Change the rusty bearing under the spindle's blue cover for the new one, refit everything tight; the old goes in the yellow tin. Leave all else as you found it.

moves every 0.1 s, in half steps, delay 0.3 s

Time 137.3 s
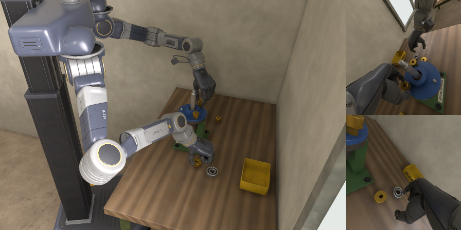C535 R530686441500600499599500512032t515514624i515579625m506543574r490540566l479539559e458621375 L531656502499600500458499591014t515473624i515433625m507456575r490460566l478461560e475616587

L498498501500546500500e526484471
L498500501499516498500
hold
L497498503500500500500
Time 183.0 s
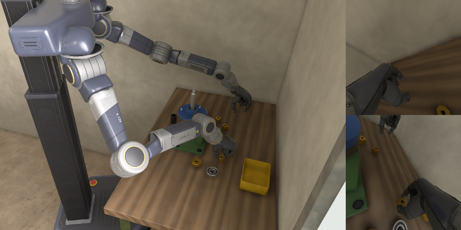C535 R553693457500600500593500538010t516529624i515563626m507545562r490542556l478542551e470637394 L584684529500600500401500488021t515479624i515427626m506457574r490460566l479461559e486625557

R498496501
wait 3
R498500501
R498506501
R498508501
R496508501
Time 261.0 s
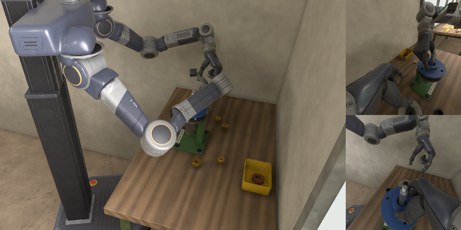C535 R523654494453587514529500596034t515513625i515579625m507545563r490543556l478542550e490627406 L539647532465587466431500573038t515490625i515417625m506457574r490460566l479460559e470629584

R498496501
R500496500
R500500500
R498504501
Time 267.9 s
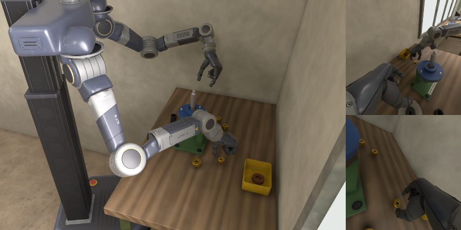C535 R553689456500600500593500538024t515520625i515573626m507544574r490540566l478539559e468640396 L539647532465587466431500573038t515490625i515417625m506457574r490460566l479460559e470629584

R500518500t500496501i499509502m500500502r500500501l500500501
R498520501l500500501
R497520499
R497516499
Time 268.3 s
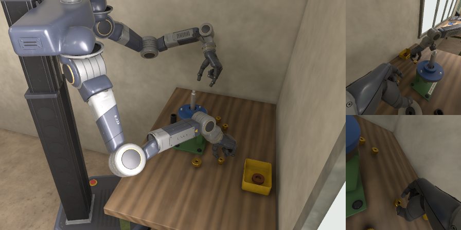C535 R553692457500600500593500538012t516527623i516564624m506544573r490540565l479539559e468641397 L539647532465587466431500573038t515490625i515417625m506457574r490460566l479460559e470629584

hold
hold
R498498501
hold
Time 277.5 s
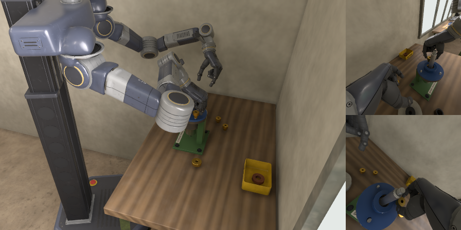C535 R526656482500600500600500494015t516526625i515565626m507545563r490543556l478542551e500603405 L539647532465587466431500573038t515490625i515417625m506457574r490460566l479460559e470629584

R476500476t500502500i500501500m500499503r500499502l500499501
R495498458t500502500i500501499m500499506r500500504e475492462
R519500454l500499501e477488465
R531500473i499490498r500500502l500500501e491490484
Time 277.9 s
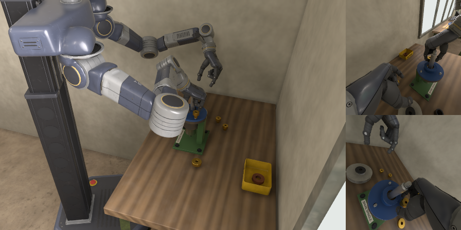C535 R523655485500600500597500524017t515524625i515567626m507545563r490543556l478542551e497602399 L539647532464587466431500573038t515490625i515417625m506457574r490460566l479460559e470629584

R533500506i500492499r500499501l500500502
R519500534i500498500m499500502r500500502l501498503
R497500545m499499503r500500502l501499505
R473498534i500501500m500499503r500500502l501499504
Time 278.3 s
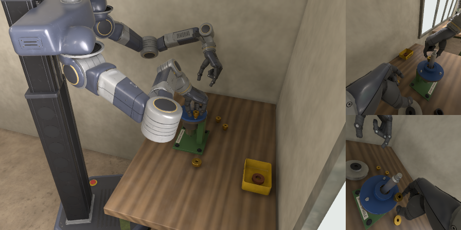C535 R526655478500600500597500524016t516526625i515569625m507544568r490543560l478541552e493600393 L539647532465587466431500573038t515490625i515417625m506457574r490460566l479460559e470629584

R462498512t506507499m500500502r500500502
R467498481t502504499m500500502l500500502e490498488
R481500460t500501500r500499501e478490463
R510500457m500500502r500499501
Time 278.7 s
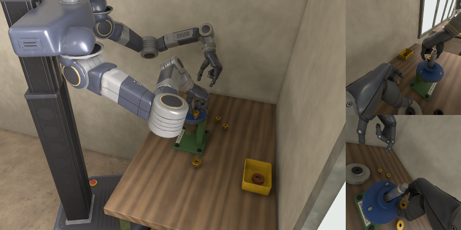C535 R526656485500600500597500524017t514523625i515567625m506543571r490542562l478539557e497601399 L539647532464587466431500573038t515490625i515417625m506457574r490460566l479460559e470629584

R530502463i499491499
R531500492i500490499r500499501
R528498523i500496500
R507498542i499500500r500499501l501500501
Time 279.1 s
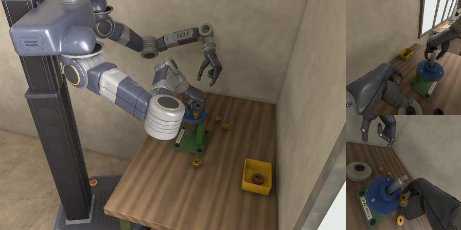C535 R523655480501600500597499524018t515527624i515575626m506543573r490542564l478539559e494600394 L539647532465587466431500573038t515490625i515417625m506457574r490460566l479460559e470629584

R482500541r500499501
R465500523i500501500e512500519
R461498496t505507499r500500501
R473498469t501502500
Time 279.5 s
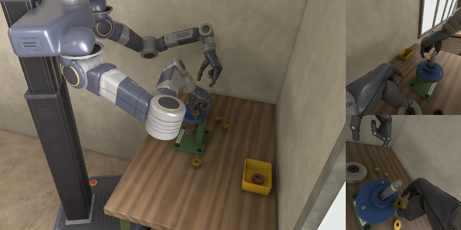C535 R528656482500600500597500523019t510521625i515566626m506543574r490541565l478539559e496601397 L539647531465587466431500573038t515490625i515417625m506457574r490460566l479460559e470629584

R496500455
R521502460t499499500
R533500477i499489498
R531498511i500492498e513492515
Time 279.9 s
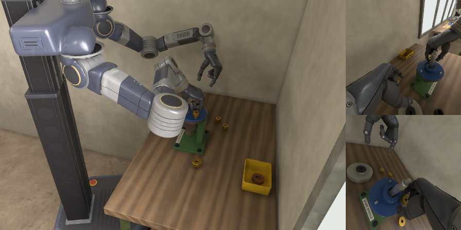C535 R522655484500600501597499524015t516527624i516572626m506543574r490540566l479539560e496601397 L539647532465587466431500573038t515490625i515417625m506457574r490460566l479460559e470629584

R518498536i500498500
R492500542i500501500
R469500535t505504500
R463498508t507507499i500501500
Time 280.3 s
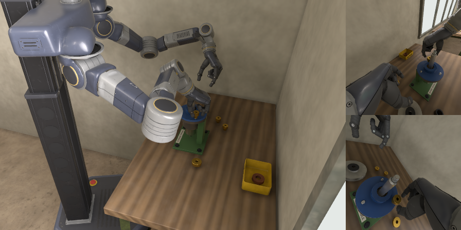C535 R528656479500600501597500523013t515526624i515566625m506543574r490540566l479539560e494600394 L539647531465587466431500573038t515490625i515417625m506457574r490460566l479460559e470629584

R466498477t503503499
R487500460t500501500e477496465
R511502455e475488462
R528502468498502501500i499492499
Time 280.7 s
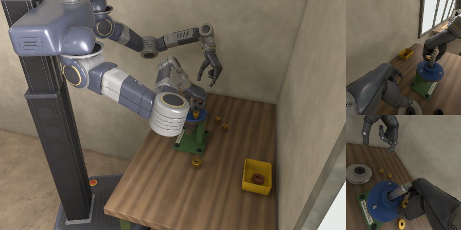C535 R524656485500600500597500523014t515526624i515567625m506543574r490540566l479539560e497601399 L539647532464587466431500573038t515490625i515417625m506457574r490460566l479460559e470629584

R535500497i499491499
R523498526i500496500
R503498543i500499500
R479498538i500501500
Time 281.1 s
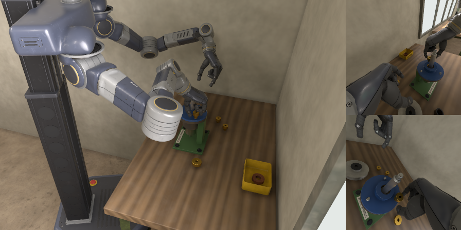C535 R525656479500600500597500523015t515527624i515569626m506543574r490540566l479539560e493600393 L539647532465587466431500573038t515490625i515417625m506457574r490460566l479460559e470629584

R463500522t507506500e512500517
R463500491t505506499
R477498465t501501500
R501498458
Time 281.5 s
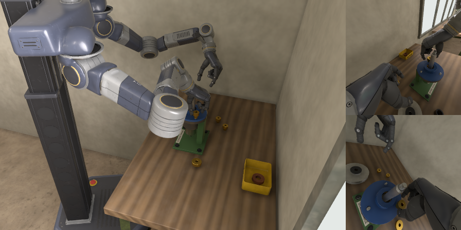C535 R526656485500600500597500523018t512522625i515566626m506543574r490540566l479539560e497601399 L539647531464587466431500573038t515490625i515417625m506457574r490460566l479460559e470629584

R524502457t499499500i499493499
R533500483i500490498
R532498515
R512500538i500499500e527496538
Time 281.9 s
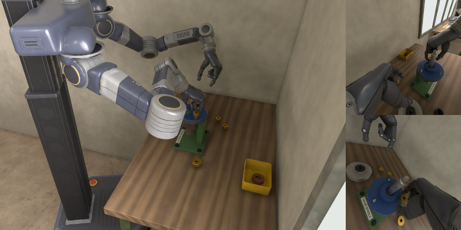C535 R523656481501600501597499524017t516527625i515575627m506543574r490540566l479539560e495601395 L539647532465587466431500573038t515490625i515417625m506457574r490460566l479460559e470629584

R491500545i500501501
R487498533
Rt506508499
R498500501t503506499
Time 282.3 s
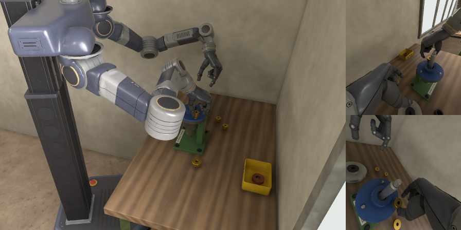C535 R528656482500600500597500523017t510522625i515566625m506543574r490540566l479539560e496600397 L539647531464587466431500573038t515490625i515417625m506457574r490460566l479460559e470629584

hold
Rt501503500
hold
R487498498t499502500
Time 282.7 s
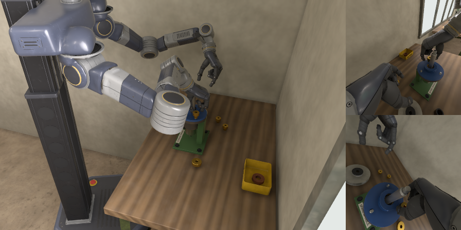C535 R527656486500600500597500523014t516526624i515567626m506543574r490540566l479539560e498600401 L539647532465587466431500573038t515490625i515417625m506457574r490460566l479460559e470629584

R469500495
R465500482t498499500
R480498464t499498500
R503498457e475490462
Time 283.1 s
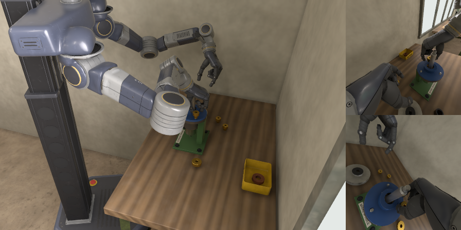C535 R526656486500600500597500523012t517528624i515567626m506543574r490540566l479539560e498600400 L539647532465587466431500573038t515490625i515417625m506457574r490460566l479460559e470629584

R525502461i499492498e482484468
R532500488i499489498e499492496
R529498520
R510500539i500499500
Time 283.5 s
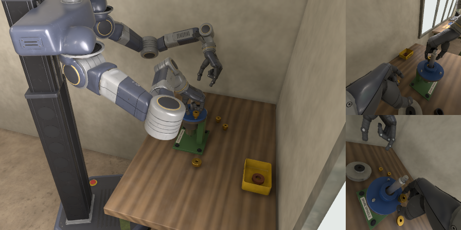C535 R523656481501600500597499524017t516527624i515576627m506543574r490540566l479539560e494600394 L539647532465587466431500573038t515490625i515417625m506457574r490460566l479460559e470629584

R486500542i500501500
R467498529i500502500
R461498502t505506499
R471500474t501502500e486494475
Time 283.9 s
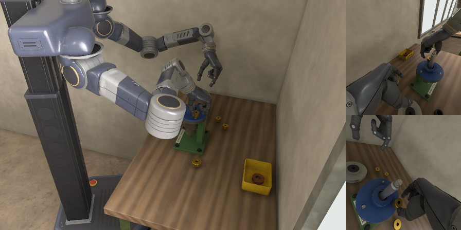C535 R528656482500600500597500523017t510522624i515565625m506543574r490540566l479539560e496600397 L539647531465587466431500573038t515490625i515417625m506457574r490460566l479460559e470629584

R494500456
R517500455
R533500473t499499500i499490499
R533500504i500491499
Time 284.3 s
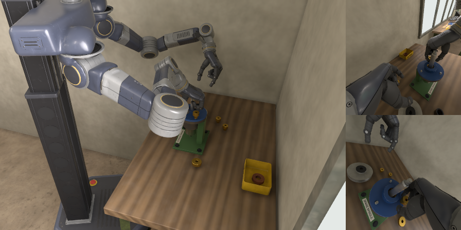C535 R522656484501600501597499524015t516527624i516571626m506543574r490540566l479539560e497601398 L539647532465587466431500573038t515490625i515417625m506457574r490460566l479460559e470629584

R519500534i500497500
R497498543i500501500e527498540
R472498536t504503500
R462498514t507507500i500501500
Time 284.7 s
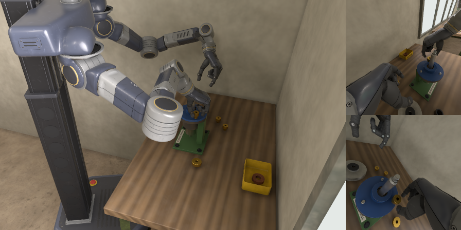C535 R528656479500600500597500523013t515526624i515567625m506543574r490540566l479539560e494600394 L539647531465587466431500573038t515490625i515417625m506457574r490460566l479460559e470629584

R465500482
R482500462t501501500
R509500455t499500500
R527502464t499499500i499492499
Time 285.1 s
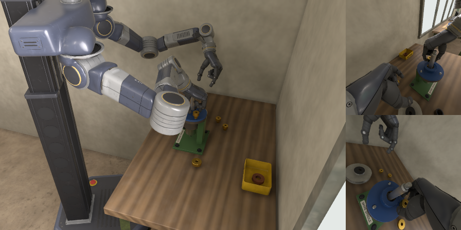C535 R524656486500600500597500523015t515525624i515567625m506543574r490540566l479539560e498600400 L539647532464587466431500573038t515490625i515417625m506457574r490460566l479460559e470629584

R533500492i499490499e503488501
R528498521i500496499
R507498542i500499500
R483498539i500501500
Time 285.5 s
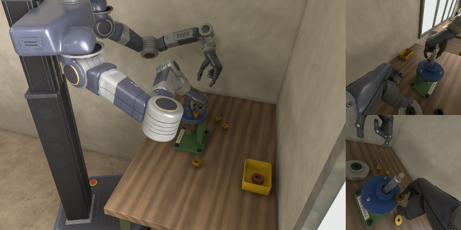C535 R525656479500600500597500523015t515527624i515570626m506543574r490540566l479539560e493600393 L539647532465587466431500573038t515490625i515417625m506457574r490460566l479460559e470629584

R464498524t507506499
R461500497t505507499i500501500
R473500469t501502500e483496472
R497498457
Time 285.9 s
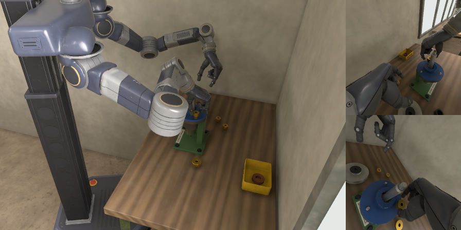C535 R527656484500600500597500523018t512521625i515566625m506543574r490540566l479539560e497600399 L539647531464587466431500573038t515490625i515417625m506457574r490460566l479460559e470629584

R522500455t499499500
R531502478i499490498
R531500511i500492499
R516500537i500498500
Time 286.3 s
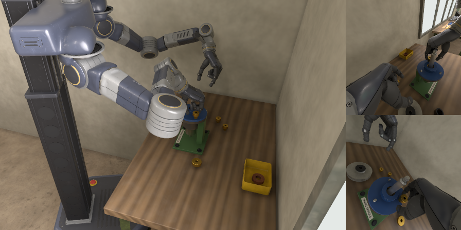C535 R523656482501600501597499524018t516527624i516576627m506543574r490540566l479539560e495600395 L539647532465587466431500573038t515490625i515417625m506457574r490460566l479460559e470629584

R493498544i500501500e527498540
R472498532
R460498506t506507500i500501500
R466500479
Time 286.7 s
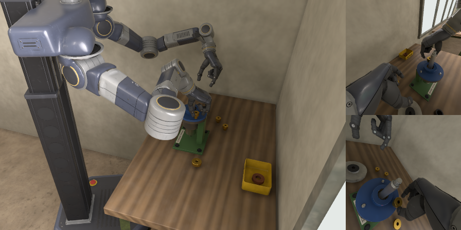C535 R528656481500600500597500523016t511523624i515566625m506543574r490540566l479539560e496600397 L539647531465587466431500573038t515490625i515417625m506457574r490460566l479460559e470629584

R487500460t501501500
R511500457t499499500
R531502465t499499500i499491499e485490478
R532500496i499490499e504492507
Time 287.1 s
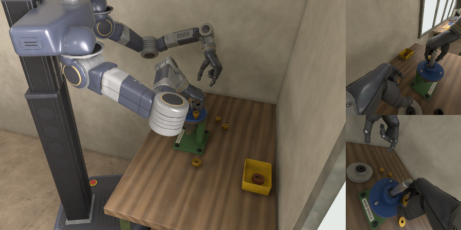C535 R522656484501600501597499524015t516527624i516570626m506543574r490540566l479539560e497600398 L539647532465587466431500573038t515490625i515417625m506457574r490460566l479460559e470629584

R525500526i500496499e522494531
R503500541i500500499e527500538
R479498538i500502500
R465498522t507506500
